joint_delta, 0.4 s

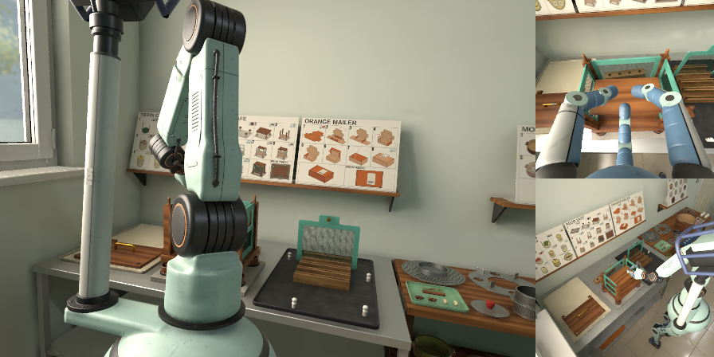R joints -49 -1 140 74 -45 80, 409 220 355, 88 1 -48, -25 -84 -48, 24, tips 0 -20 146, 17 10 146, -17 10 147. Torso joints 307. Base. Camera -571 -259 533, 96 25 -14, 26 -97 5

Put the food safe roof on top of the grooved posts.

R499501500501499500501i500501500m500500500 B513536500
